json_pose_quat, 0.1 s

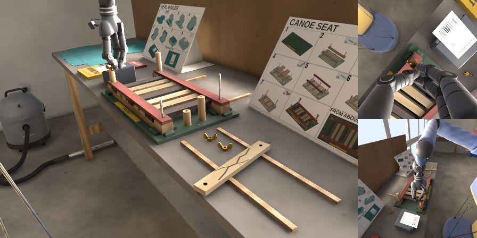R 601 162 943, -1 6 -100, 78 62 3, 0, tips 0 -7 175, 15 6 177, -15 3 176. Base. Camera 256 -957 1244, 42 80 -43, 86 -50 -8
{"arm": {"position": [0.601, 0.162, 0.943], "rotation": [0.016, -0.434, -0.900, -0.027], "gripper": 0.000, "thumb": [0.000, -0.007, 0.175], "index": [0.015, 0.006, 0.177], "middle": [-0.015, 0.003, 0.176]}, "base": [0.000, 0.000, 0.000]}

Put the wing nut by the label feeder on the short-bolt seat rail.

{"arm": {"position": [0.601, 0.160, 0.943], "rotation": [0.017, -0.471, -0.882, -0.028], "thumb": [0.000, 0.006, 0.169], "index": [0.015, -0.009, 0.169], "middle": [-0.015, -0.007, 0.171]}}
